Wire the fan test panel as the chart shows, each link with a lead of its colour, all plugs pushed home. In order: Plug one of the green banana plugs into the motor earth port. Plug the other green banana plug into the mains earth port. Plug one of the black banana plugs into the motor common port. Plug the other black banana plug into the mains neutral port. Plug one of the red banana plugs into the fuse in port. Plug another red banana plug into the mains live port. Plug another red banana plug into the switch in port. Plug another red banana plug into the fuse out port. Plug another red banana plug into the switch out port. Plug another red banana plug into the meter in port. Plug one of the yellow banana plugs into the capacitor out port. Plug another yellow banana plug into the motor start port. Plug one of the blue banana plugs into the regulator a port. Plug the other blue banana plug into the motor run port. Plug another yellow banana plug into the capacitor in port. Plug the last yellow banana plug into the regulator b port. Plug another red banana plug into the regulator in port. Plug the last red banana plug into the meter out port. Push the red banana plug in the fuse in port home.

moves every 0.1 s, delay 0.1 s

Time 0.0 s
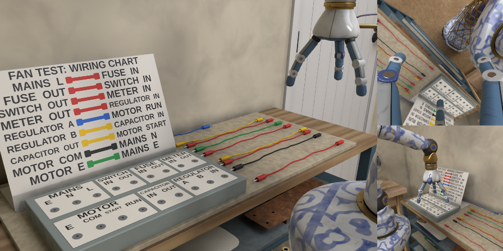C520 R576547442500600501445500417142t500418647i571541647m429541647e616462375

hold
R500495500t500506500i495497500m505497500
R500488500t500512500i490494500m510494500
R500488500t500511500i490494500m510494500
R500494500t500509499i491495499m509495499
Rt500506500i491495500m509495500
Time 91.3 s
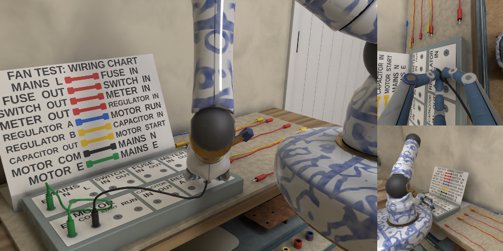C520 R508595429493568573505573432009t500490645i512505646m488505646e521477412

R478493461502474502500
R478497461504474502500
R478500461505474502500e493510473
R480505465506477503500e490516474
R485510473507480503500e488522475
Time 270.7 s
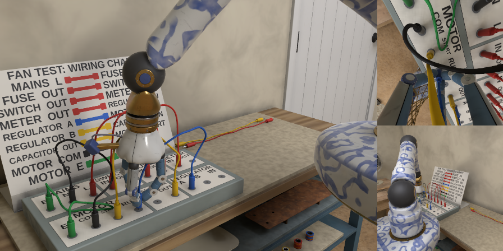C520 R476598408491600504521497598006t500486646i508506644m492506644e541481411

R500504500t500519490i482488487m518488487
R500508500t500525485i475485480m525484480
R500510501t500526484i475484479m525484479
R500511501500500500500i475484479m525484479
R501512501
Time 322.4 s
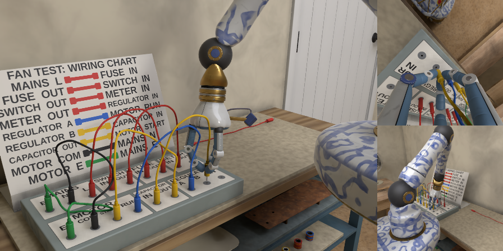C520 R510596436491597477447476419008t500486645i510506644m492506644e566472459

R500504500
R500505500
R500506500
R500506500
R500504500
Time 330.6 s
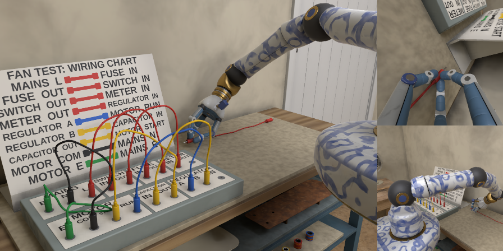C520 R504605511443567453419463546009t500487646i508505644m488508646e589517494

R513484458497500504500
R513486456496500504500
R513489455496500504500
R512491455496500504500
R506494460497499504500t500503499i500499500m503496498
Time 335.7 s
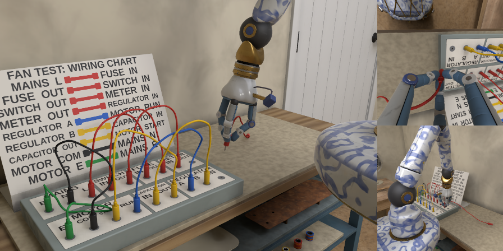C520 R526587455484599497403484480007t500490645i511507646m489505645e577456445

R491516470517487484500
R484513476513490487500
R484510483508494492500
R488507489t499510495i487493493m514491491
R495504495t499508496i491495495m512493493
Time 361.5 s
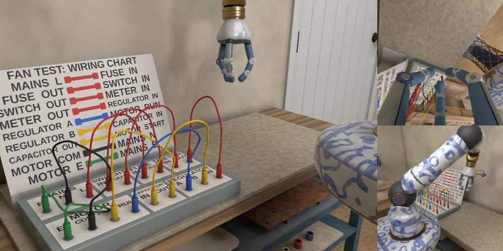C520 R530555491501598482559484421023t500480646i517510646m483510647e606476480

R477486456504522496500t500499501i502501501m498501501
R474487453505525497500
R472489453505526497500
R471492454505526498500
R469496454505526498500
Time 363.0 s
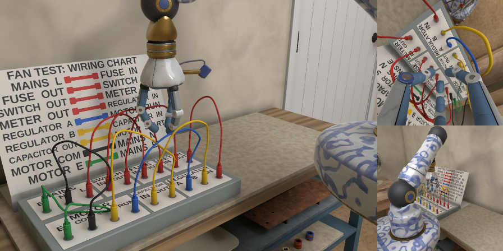C520 R486573435501600500464500407023t500480647i517510647m483510647e559473452

R492547499
R493539504
R493526508
R493516509
R495507506
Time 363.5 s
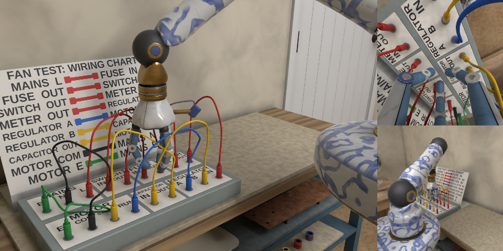C520 R481593436500600500464500407023t500480647i517510647m483510647e548487453

R498502503
hold
hold
R495500505
R490500509
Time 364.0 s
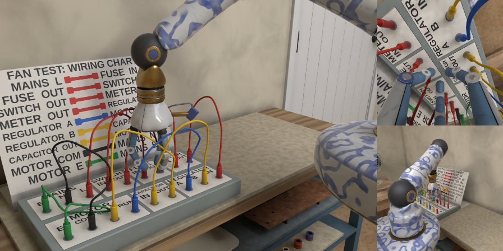C520 R480594437500600500464500407023t500480647i517510647m483510647e548489453

R487501512
R487500513
R490500512
R492500509501500500500
R496500505m499500500
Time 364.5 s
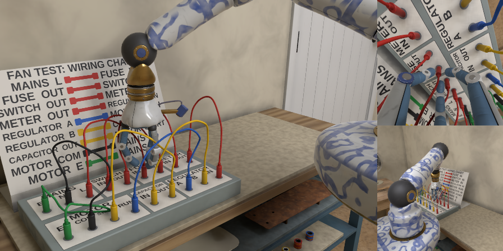C520 R475594443500600500464500407023t500480647i517510647m483510647e546493454

hold
Rt500500499
R500500500
hold
hold
R500500500
Rt500500501
hold
R500500500
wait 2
R500500499
R501499499t500503500i498499500m502498500
R501499499t500506500i496498500m504497500
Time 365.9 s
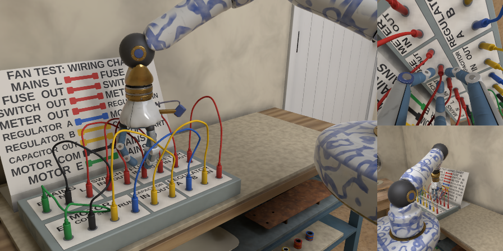C520 R474594443500600500464501407023t500480647i517510647m483510647e545494453

Rm504497500
Rt500506500i496497500m505498500
Rt500506500i496497500m505498500
Rt500506500i496497500m505498500
Rt500506500i495498500m505497500
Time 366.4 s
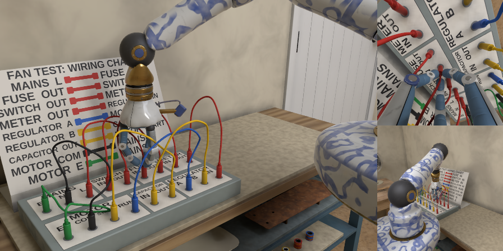C520 R474594443500600500464500407007t500490647i511506647m490506647e545494453

Rt500500499i495498500m505497500
Ri499500499m505497499
Rt500509495i490494494m509494494
Rt500524487i474485480m525486479
Rt500528483i468482473m530483472
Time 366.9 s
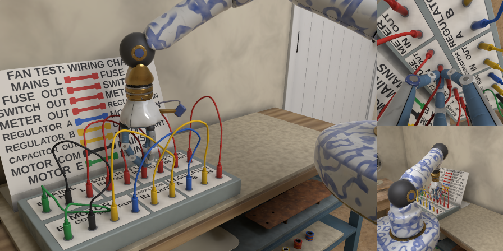C520 R474594443500600500464500407001t500493646i509505647m493504647e545494453

Rt500523486i473484478m526485478
Rt500518490i478486484m521487484
Rt500514493i483489489m517489488
Rt500510495i488492492m512492492
Rt500506498i493494496m507495496
Rt500506497
R500502500
R500504500
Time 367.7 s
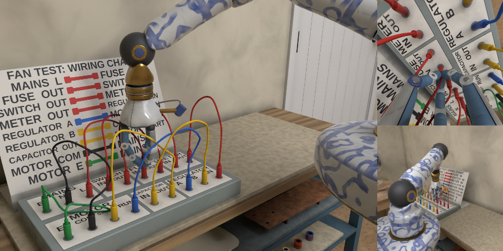C520 R474594443500600501464501407001t500493647i509506647m493505647e545494453

R500506500
R500509500
R500510500t500508496i491493494m509495494
R500511499t500509496i489493494m510494494
R500512500t500510495i488493493m511494493
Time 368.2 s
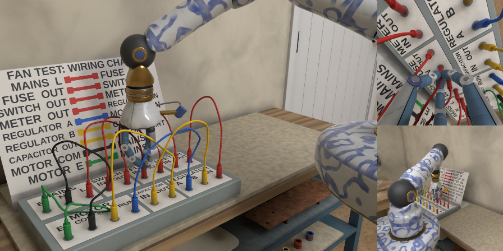C520 R474595443500600500464500407001t500493647i509506646m493504646e545494453

R500512500t500511494i488492493m512493493
R500513500t500512494i487492493m513493492
Rt500513494i486491493m514493492
Rt500514493i485491492m515492491
Rt500515492i484490491m516492490
Ri483490490m517491489
R500510500t500516491i482489489m518491488
R500504500t500517490i481489488m519490487
R500500500t500514492i483490490m516492490
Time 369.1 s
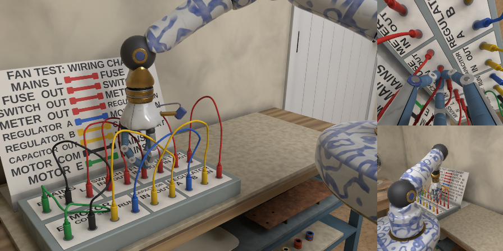C520 R474595443500600500464500407001t500493647i509505645m493503646e545494453

R500498500t500504496i493496496m506497495
R500498500t500492499i504502500m494504500
Rt500488500i509505501m490507501
R503498496t500488500i509506501m490507501
R509499490t500493500i506504501m491506501
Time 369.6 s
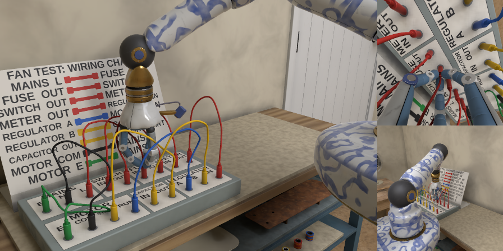C520 R474595443500600500464500407011t500486646i512507645m489506645e545494453

R516497482t500498500
R524493475e510480498
R523486477m501500500
R515477488t500501500m502499500
R506478497m502498500
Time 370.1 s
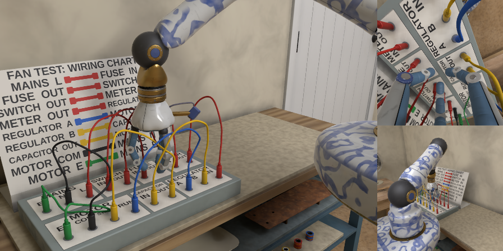C520 R483590433500600501464501407026t500479646i518510646m481511646e550483451

R502487500
Rm501499500
hold
hold
R501486501
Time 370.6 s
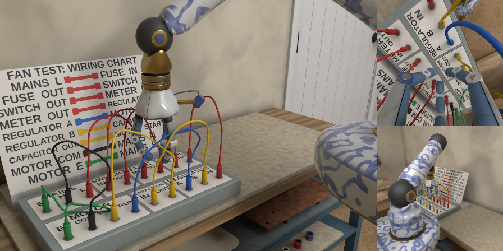C520 R484586433500600500464500407024t500480646i518510646m483510646e552482451

R502469502
R503454503
R505448504
R506444505
R510444505t500496500i502501500m497502500
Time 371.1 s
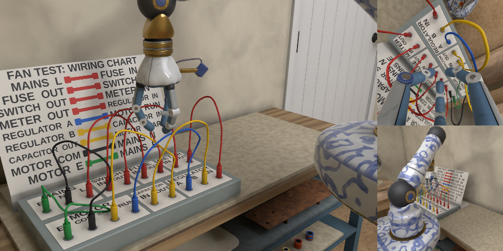C520 R486566434500600501464500407024t500480646i518510646m483510646e558473450

R519448505t500491500i507504500m492505500
R529452504t500490500i508505500m491505500
R539459504m494504500e542471494
R545466504
R550472503
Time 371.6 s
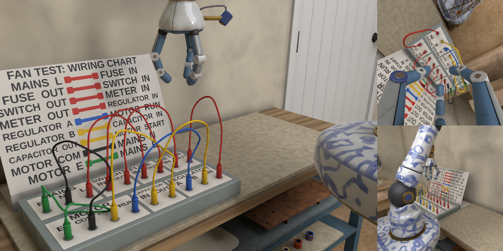C520 R502540437499600501464500407044t500470646i526515647m474515646e580455446

R550476502i501500500
R543480501499500499500
R533485502
R519492502
hold
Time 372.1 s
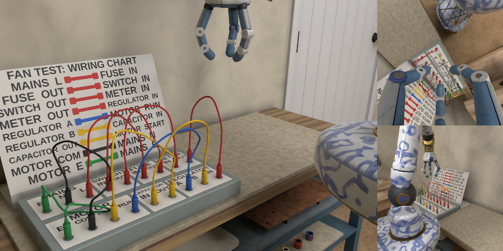C520 R521531438499600501464500407045t500469646i526515647m474515646e598445433

hold
hold
hold
hold
R500500500
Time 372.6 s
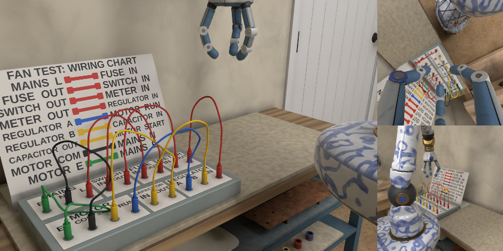C520 R521531438500600500464500407045t500469646i526515647m474515646e599445431

hold
hold
hold
hold
hold
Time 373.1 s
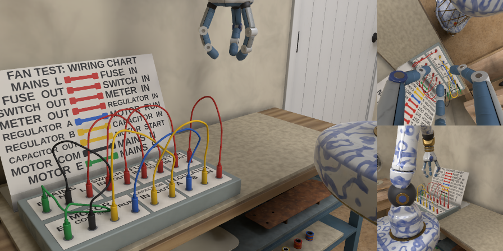C520 R521531438500600500464500407045t500469646i526515647m474515646e599445431

hold
hold
hold
hold
hold
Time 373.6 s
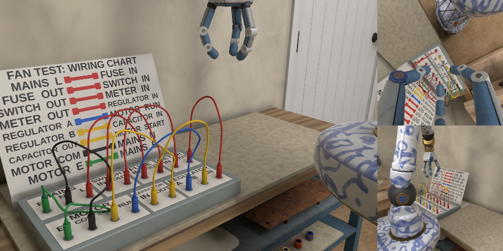C520 R521531438500600500464500407045t500469646i526515647m474515646e599445431

done
